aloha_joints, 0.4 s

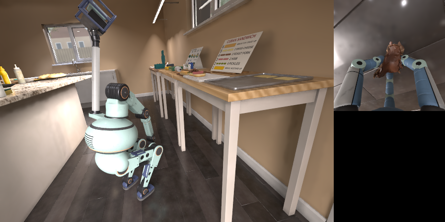R joints -18 114 37 -5 20 32, 338 169 27, -9 2 -100, 98 -15 -9, 28, tips 0 -20 146, 16 11 145, -22 14 145. Torso joints 10. Base. Camera -550 -905 1028, 71 63 -32, 64 -76 -9
[-0.316, 1.984, 0.651, -0.091, 0.355, 0.550, 0.19, 0.000, -0.020, 0.146, 0.016, 0.011, 0.145, -0.022, 0.014, 0.145, 0.010, 0.000, 0.000, 0.000]

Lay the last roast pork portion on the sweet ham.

[-0.316, 1.973, 0.670, -0.093, 0.346, 0.553, 0.09, 0.000, -0.013, 0.143, 0.012, 0.006, 0.143, -0.016, 0.009, 0.143, 0.010, 0.000, 0.000, 0.000]
